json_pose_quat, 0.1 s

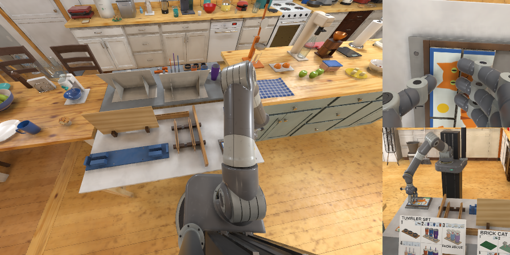R 480 -214 48, 0 0 -100, -98 -19 0, 27, tips 0 -27 176, 30 24 178, 0 24 178, -30 25 178. Base. Camera 11 159 900, 56 2 -83, 3 -100 0
{"arm": {"position": [0.480, -0.214, 0.048], "rotation": [0.001, -0.773, 0.635, 0.000], "gripper": 0.027, "thumb": [0.000, -0.027, 0.176], "index": [0.030, 0.024, 0.178], "middle": [0.000, 0.024, 0.178], "ring": [-0.030, 0.025, 0.178]}, "base": [0.000, 0.000, 0.000]}

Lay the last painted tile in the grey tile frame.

{"arm": {"position": [0.489, -0.212, 0.065], "rotation": [0.001, -0.781, 0.624, 0.000], "gripper": 0.028, "index": [0.030, 0.025, 0.178], "middle": [0.000, 0.025, 0.178]}}
